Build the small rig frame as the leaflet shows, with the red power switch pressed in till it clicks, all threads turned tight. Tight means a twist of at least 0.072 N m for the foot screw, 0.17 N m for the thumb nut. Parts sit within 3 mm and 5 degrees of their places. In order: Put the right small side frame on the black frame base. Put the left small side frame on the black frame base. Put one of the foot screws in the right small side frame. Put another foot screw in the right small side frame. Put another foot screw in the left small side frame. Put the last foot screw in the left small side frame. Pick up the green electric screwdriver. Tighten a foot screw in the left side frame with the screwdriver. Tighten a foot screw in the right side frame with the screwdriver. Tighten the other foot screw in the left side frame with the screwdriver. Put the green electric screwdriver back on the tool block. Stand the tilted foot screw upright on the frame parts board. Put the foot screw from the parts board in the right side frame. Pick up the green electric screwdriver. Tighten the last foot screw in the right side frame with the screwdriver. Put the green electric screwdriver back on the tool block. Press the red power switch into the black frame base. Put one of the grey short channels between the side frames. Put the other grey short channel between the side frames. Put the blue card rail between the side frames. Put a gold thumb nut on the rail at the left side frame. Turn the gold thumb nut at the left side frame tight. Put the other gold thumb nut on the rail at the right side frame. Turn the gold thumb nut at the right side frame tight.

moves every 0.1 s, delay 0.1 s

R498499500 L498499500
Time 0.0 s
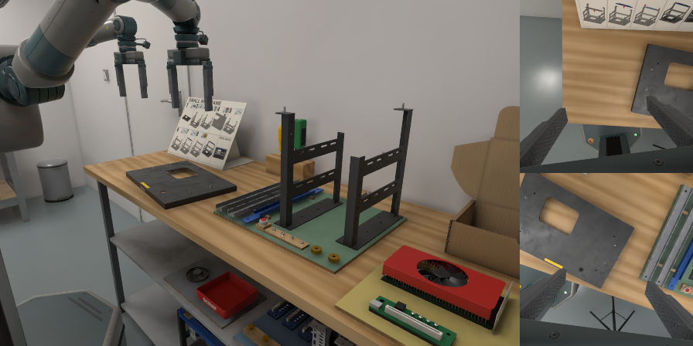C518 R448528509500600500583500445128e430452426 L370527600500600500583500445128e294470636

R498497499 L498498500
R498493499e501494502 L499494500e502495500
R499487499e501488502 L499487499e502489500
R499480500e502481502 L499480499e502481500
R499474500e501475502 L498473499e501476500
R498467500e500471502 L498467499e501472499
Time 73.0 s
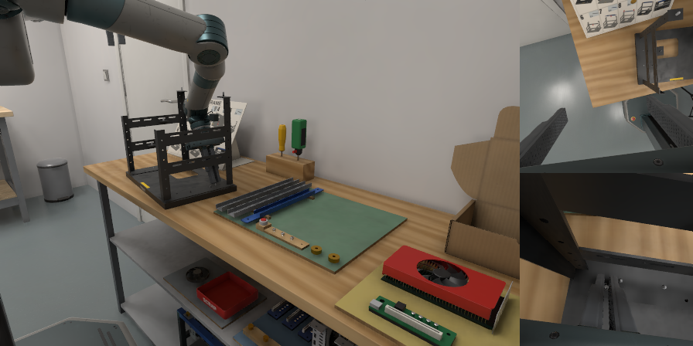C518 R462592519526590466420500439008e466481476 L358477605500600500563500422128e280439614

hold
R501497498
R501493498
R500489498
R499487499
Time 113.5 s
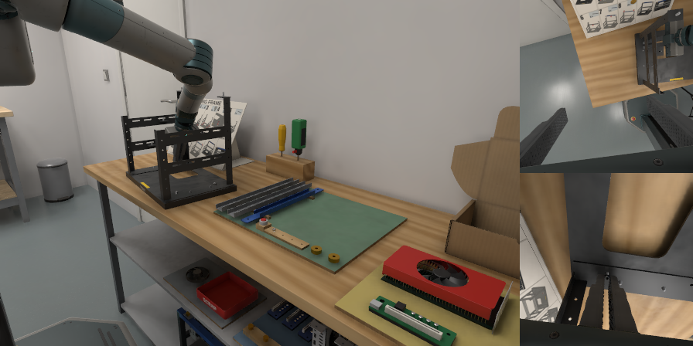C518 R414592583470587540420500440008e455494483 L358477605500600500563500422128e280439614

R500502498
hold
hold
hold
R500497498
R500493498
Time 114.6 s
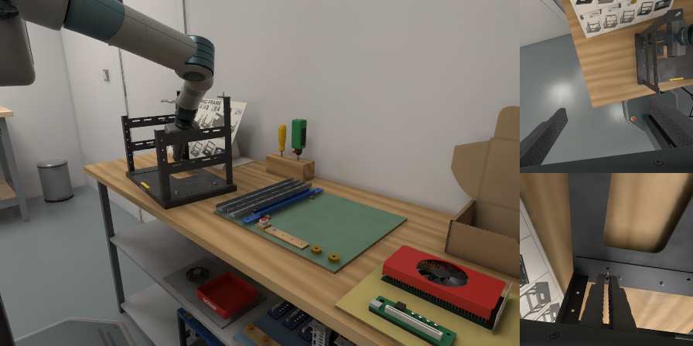C518 R414588583470587540420500440008e457492483 L358476605500600500563500422128e280439614

hold
hold
R500501499
R500502499
R500504499
R500504499
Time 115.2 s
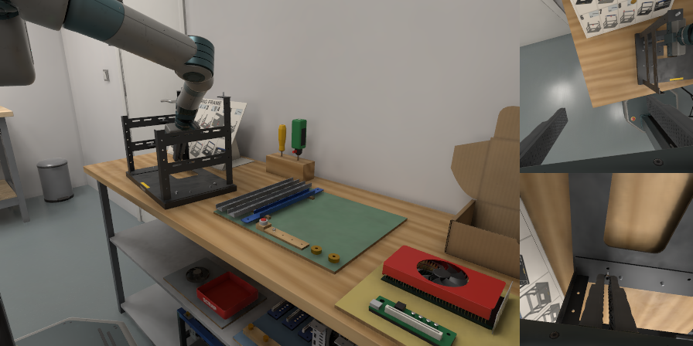C518 R414589584470587540420500440008e456492483 L358477605500600500563500422128e280439614

hold
hold
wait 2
R500500499
R500501499
R499503499
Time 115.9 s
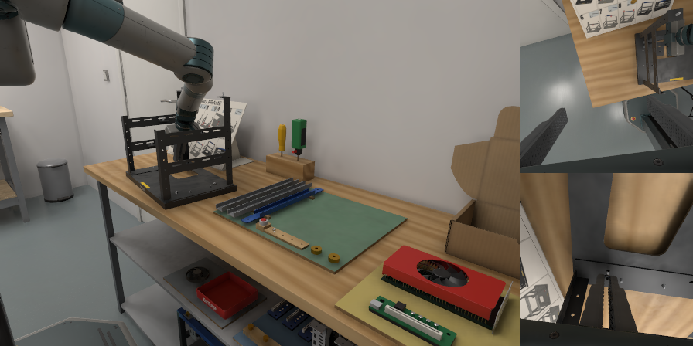C518 R414590584470587540420500440008e456493484 L358477605500600500563500422128e280439614

R499504498
R499505498
R500505498
hold
hold
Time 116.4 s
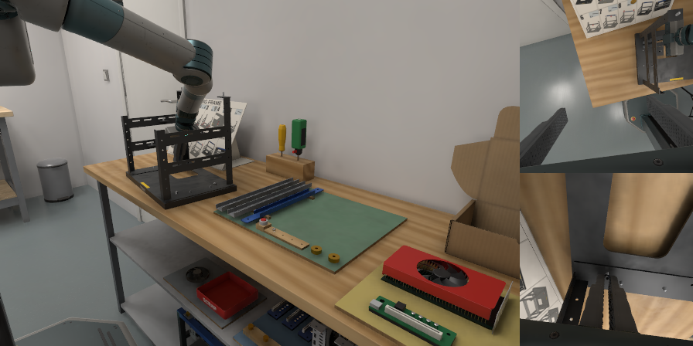C518 R414592584470587540420500440008e455494484 L358476605500600500563500422128e280439614

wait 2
R500501498
R501500497
R501500498
hold
R500500499
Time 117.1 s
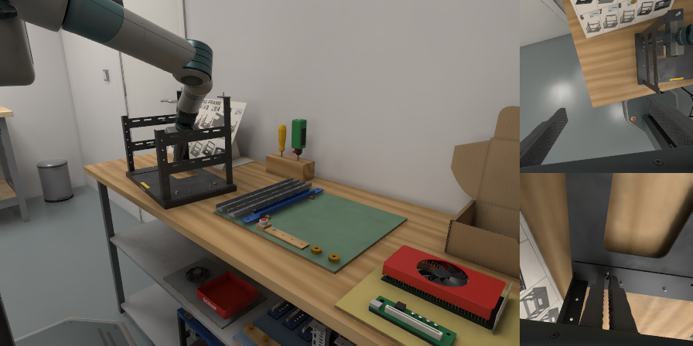C518 R414592584470587540420500440008e455494483 L358477605500600500563500422128e280439614

R499500500
hold
R498500499
R498500498
R499500497
hold
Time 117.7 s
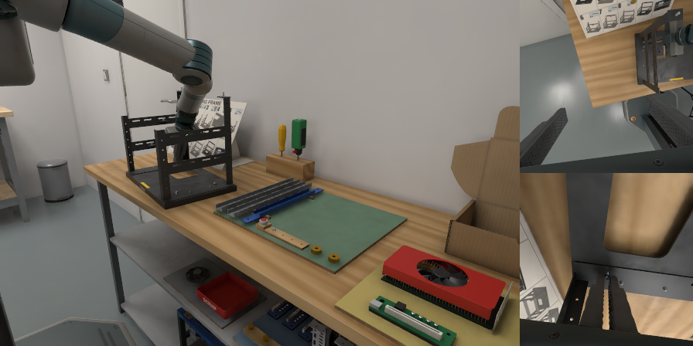C518 R414592584470587540420500440008e455494484 L358476605500600500563500422128e280439614

R500500497
R500501497
R500503498
hold
hold
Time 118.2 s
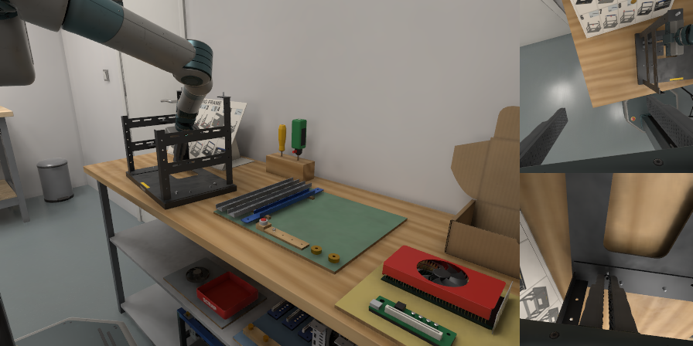C518 R414592584470586540420500440008e455494483 L358476605500600500563500422128e280439614

hold
hold
R500498498
R500493498
R500489498e503490501
R499486499
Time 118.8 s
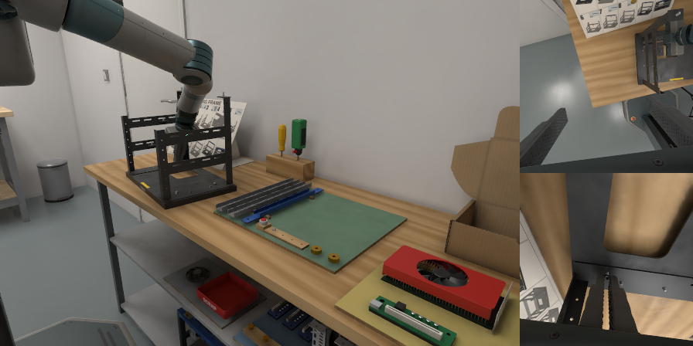C518 R414591584470587540420500440008e456493484 L358477605500600500563500422128e280439614

hold
R499493498
hold
hold
hold
hold
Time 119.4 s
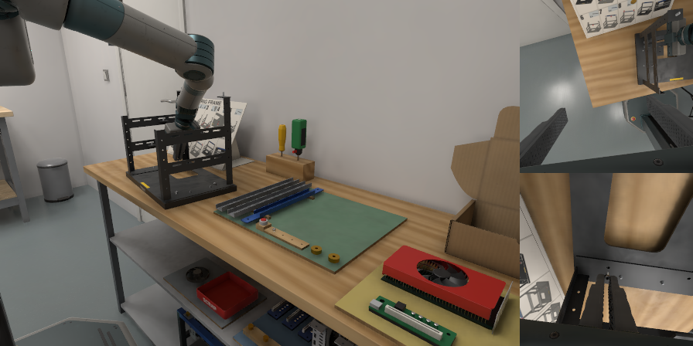C518 R414588584470587540420500440008e456491484 L358477605500600500563500422128e280439614

R499501498
R498503497
R498504497
R499504497
R499503498
hold
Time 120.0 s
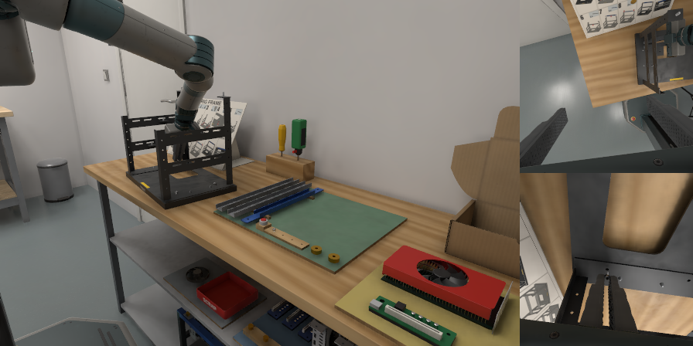C518 R414590583470587540420500440008e456492484 L358477605500600500563500422128e280439614

hold
hold
R500499499
R500500499
R500502499
R500503498
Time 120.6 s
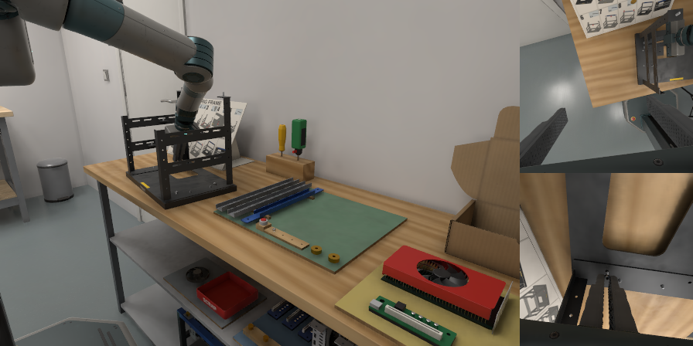C518 R414591583470587540420500440008e456492484 L358477605500600500563500422128e280439614

R500504498
R500504498
hold
R499501499
R499500499
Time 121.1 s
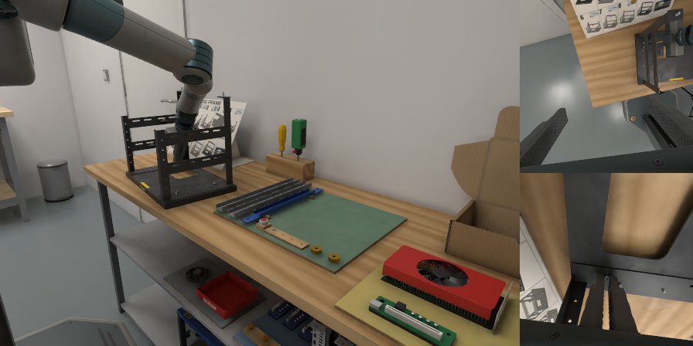C518 R414593583470587540420500440008e455494484 L358477605500600500563500422128e280439614

hold
hold
R499499499500500500510
hold
hold
R500499498
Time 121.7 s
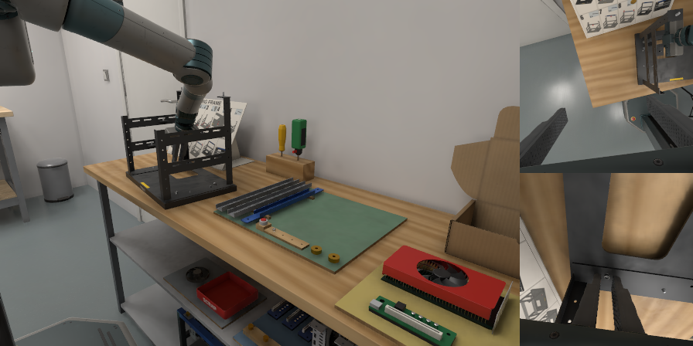C518 R414593583470587540420500440018e455494484 L358477605500600500563500422128e280439614

hold
hold
hold
R500492497
R502484494
R506471483
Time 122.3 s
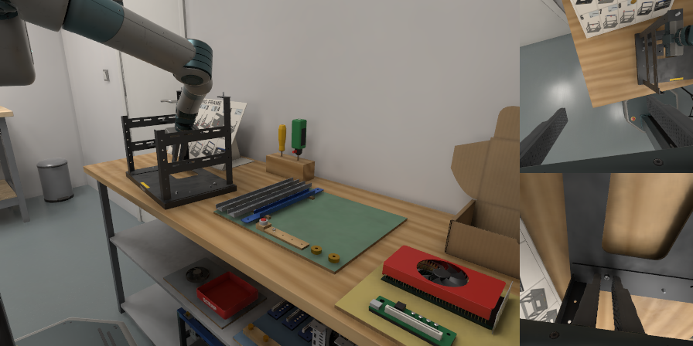C518 R414592583470587540420500440018e455494484 L358477605500600500563500422128e280439614

R511462469
R515456455
R517455446500499501500
R518455440e540462452
R519455438500498501500e537462449
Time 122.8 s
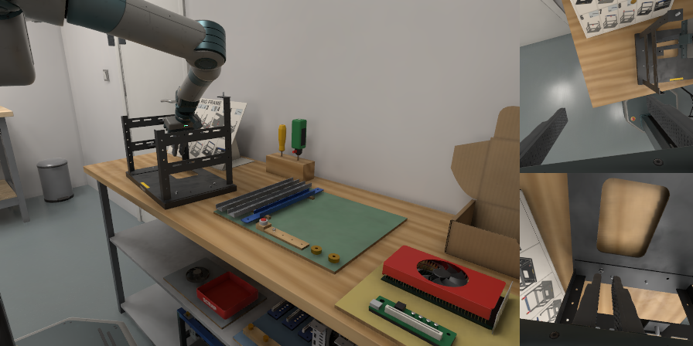C518 R418579572470587540420501440018e467482474 L358477605500600500563500422128e280439614

R519455437
R519456437500498500500
R518456437
R518456437499498501500
R518456437499498501500e519466438
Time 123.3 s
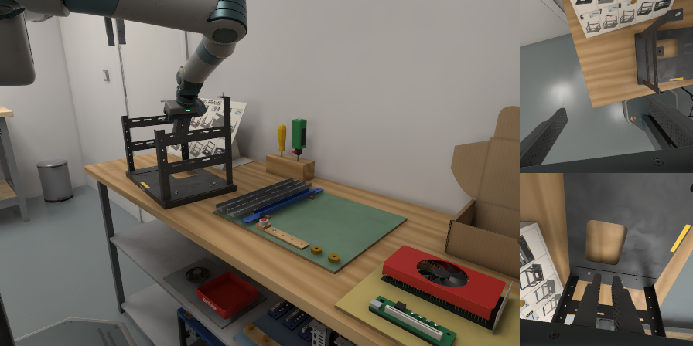C518 R426562549470586540421501438018e481468452 L358477605500600500563500422128e279439614

R519456437
R519456437499498500500
R519457436499498500500
R521459436
R524464435500498501500e499479422
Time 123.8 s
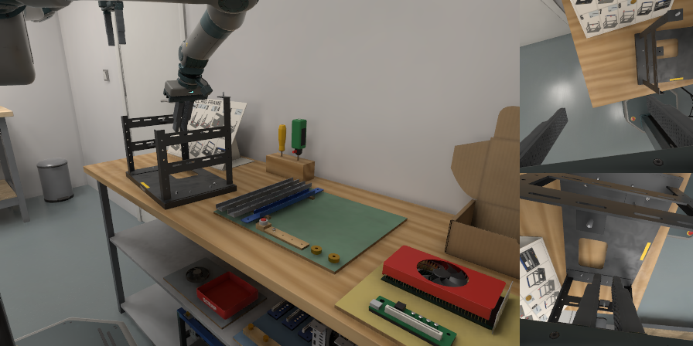C518 R434544523469587539422501437018e487453421 L358477605500600500563500422128e279439614

R529472434500498501500
R533481434
R538493435499498501500
R542505438499498500500
R546518443499498500500e484513441
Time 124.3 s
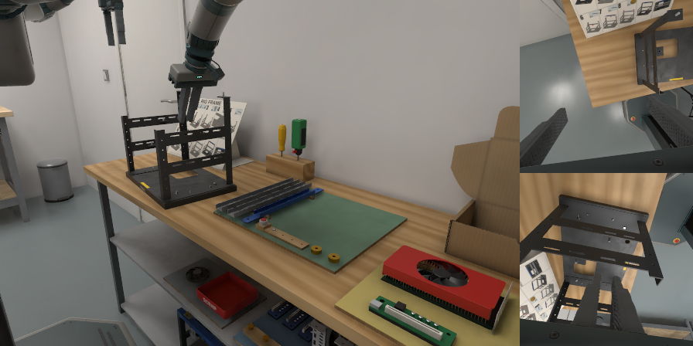C518 R445535500468586539424501436018e485450395 L358476605500600500563500422128e279439614

R547527447500498500500e485515454
R548534451
R548537453500498500500
R548540454
R548540455
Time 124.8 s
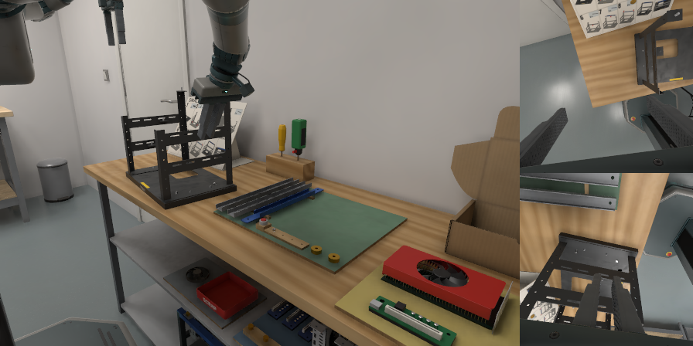C518 R465547478466586538425500433018e477457373 L358476605500600500563500422128e279439614

R548540456499499500500
R548540456
R548541456499498499500e499514499
R548541456
R548540456
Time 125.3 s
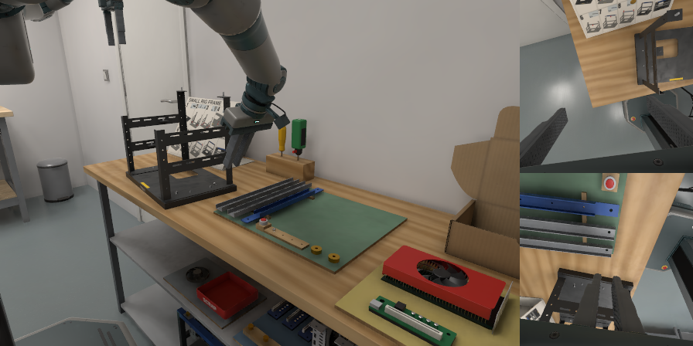C518 R484563461465586537427499432018e475464369 L358476605500600500563500422128e280440614

R548540457500499499500
R547541458
R544542461500499499500
R534545469
R523544479
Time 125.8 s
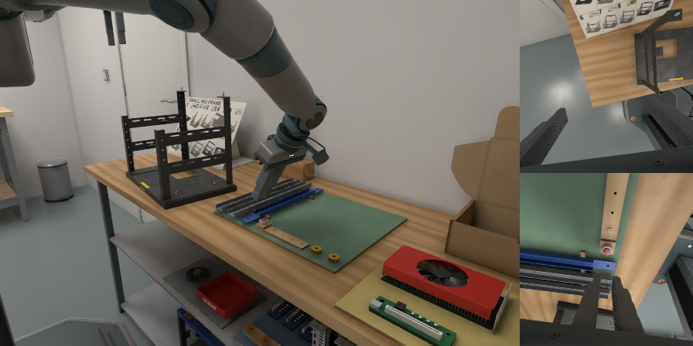C518 R501577447465586537428500431018e476470372 L359476605500600500563500422128e280440614

R511534488e504520519
hold
hold
hold
hold
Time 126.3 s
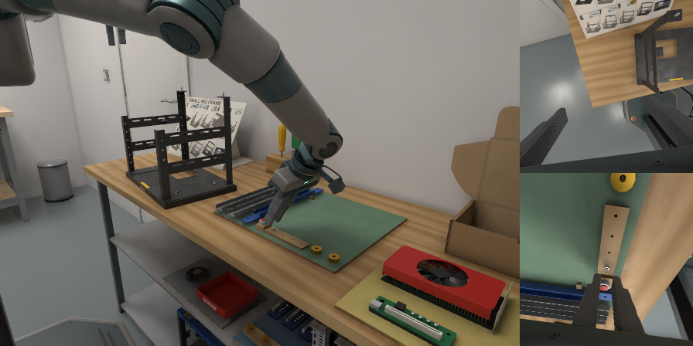C518 R507589441465586536428500431018e477477377 L359476605500600500563500422128e280439614

hold
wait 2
R499499501
R498499501
hold
hold
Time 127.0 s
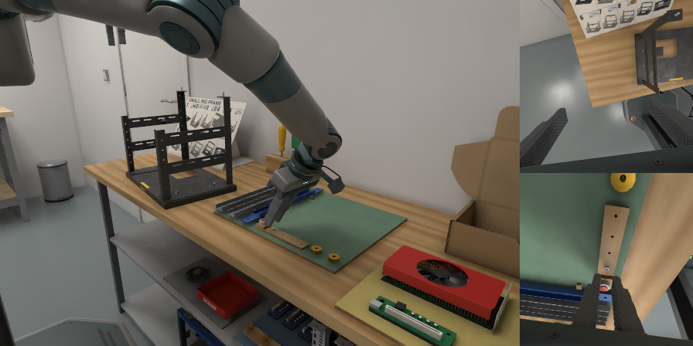C518 R507590441466587536428500431018e477477377 L359476605500600500563500422128e280439614

R499499500
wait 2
R500503501
R500508501500499500500
R500513501
R500514500
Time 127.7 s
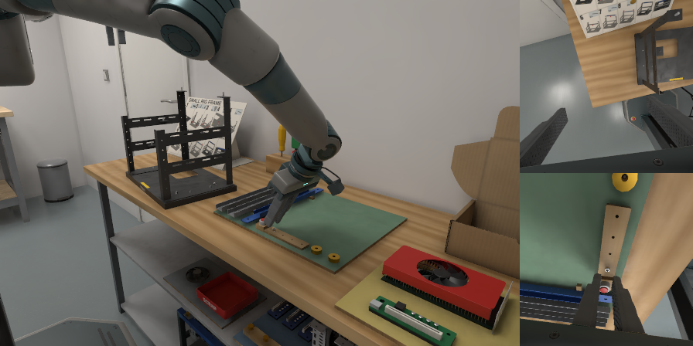C518 R507592442465587536428500430018e477479379 L358476605500600500563500422128e280439614

R500511499500500500500
hold
hold
hold
hold
R499499500500500500482
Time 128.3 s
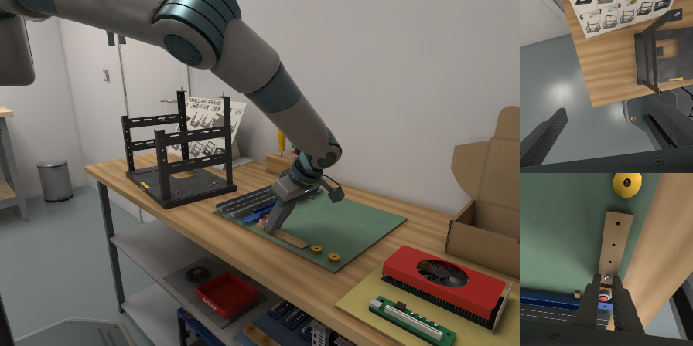C518 R507595442465586536428500430018e477481380 L358476605500600500563500422128e280439614

hold
hold
hold
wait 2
R499492500
R498484501
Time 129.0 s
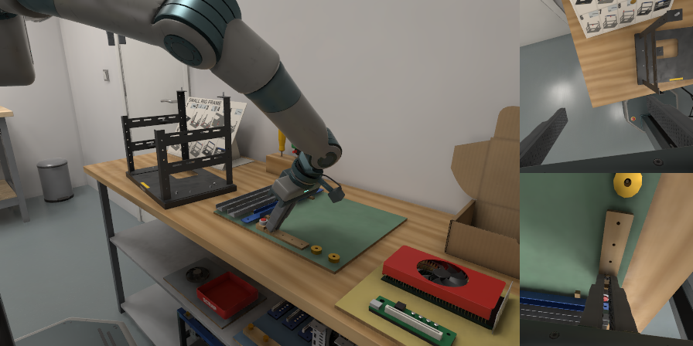C518 R507595442465586536428500430008e477481380 L359476605500600500563500422128e280439614

R491471508
R482460517
R472455527
R464454535e501471490
R458455540
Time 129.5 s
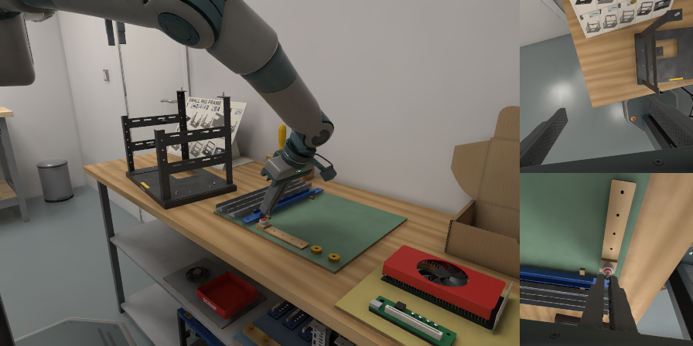C518 R501581449466587536428500430008e477472374 L358476605500600500563500422128e280439614

R456456542
R455456542
R455456543
R455456543
R455456543e507480513
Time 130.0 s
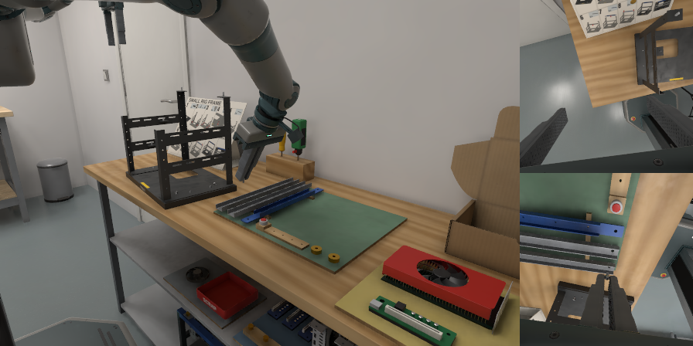C518 R486566464465587536428500430008e477465373 L359476605500600500563500422128e280440614

R455456543e508481517
R455456543e509479519
R456456543
R456457543
R456457542
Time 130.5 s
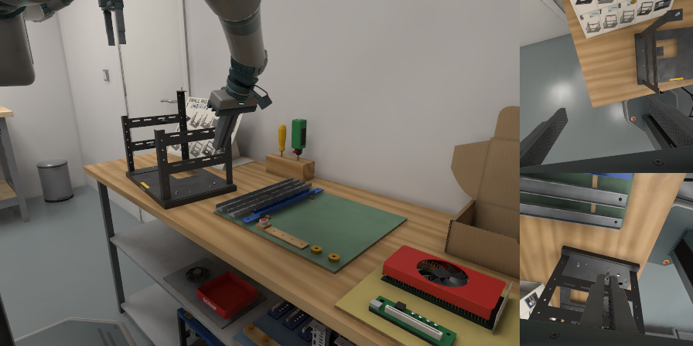C518 R467548483465587536428500430008e481455381 L358476605500600500563500422128e280439614

R457458541
R462463536
R468469529e507482529
R479480518
R488489509
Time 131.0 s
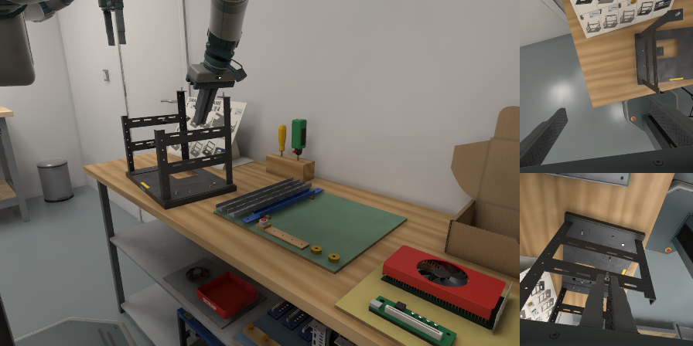C518 R454534496465587536428500430008e484448392 L358476605500600500563500422128e280439614

hold
R498498500
hold
hold
B500500501
B500501511
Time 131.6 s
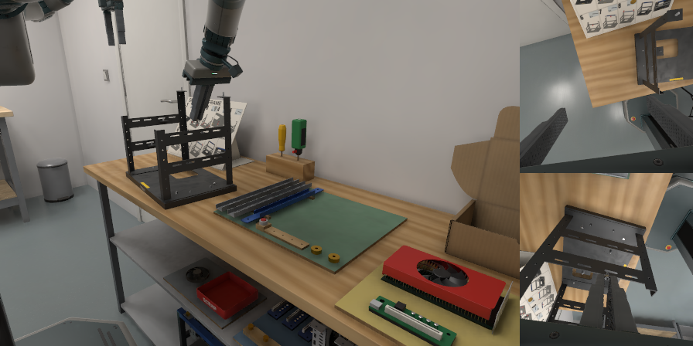C518 R452533497465586536428500430008e484448392 L358476605500600500563500422128e279439614

B500501526
B500502537
B500502534
B500501520
hold
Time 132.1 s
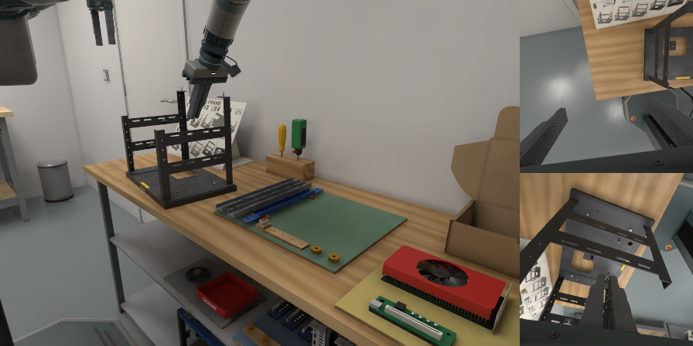C518 R448533509462586533435500424008e488448407 L344476608500600500569500428128e265439610

hold
hold
hold
hold
hold
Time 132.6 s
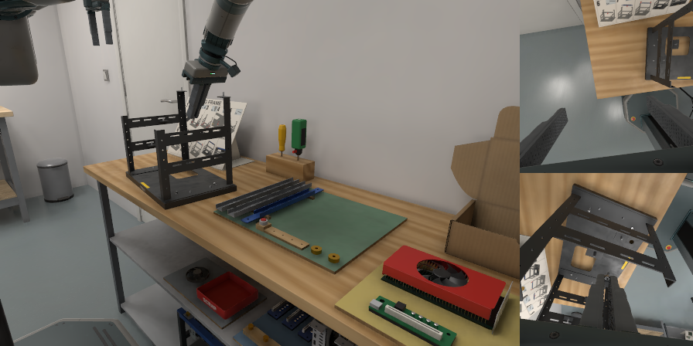C518 R447533510461586532436500423008e489448409 L343476607500600500570500429128e263439609

R490506507500501500500
R481514515500502500500
R468524525500504500500
R459531534500505500500
R452535539501505500500e500514567
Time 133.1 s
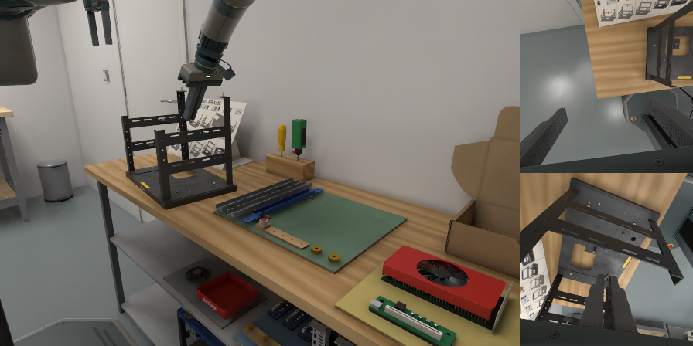C518 R443537514462587533434500425008e489449415 L343476608500600500570500429128e263439609

R448538541501506500500e497517572
R447538541501506500500
R447538541501506500500
R448538541501506500500
R448538542501506500500
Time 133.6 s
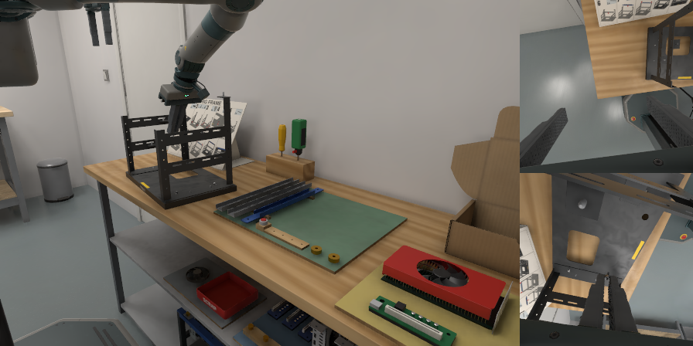C518 R422553531465587535428499430008e487459446 L343477608500600500570500429128e264440609

R448538542501506499500e477548562
R448538543501506499500e473549559
R448538542501506499500e468551556
R449538542501507500500e465550552
R451539540501506500500e462551547
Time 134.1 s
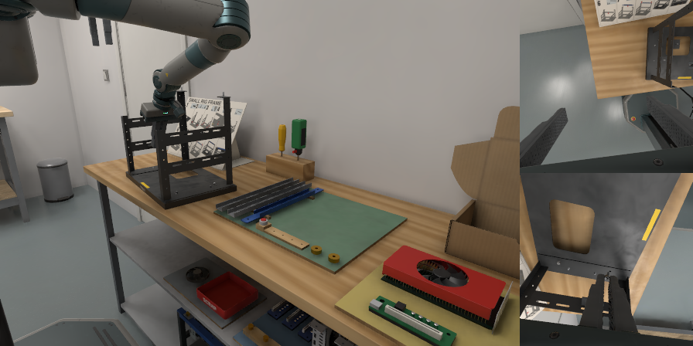C518 R404567546468587537424500435008e480474465 L343477608500600500570500429128e263439609

R455541538501505500500e460548543
R464544530
R475544522
R486533513
hold
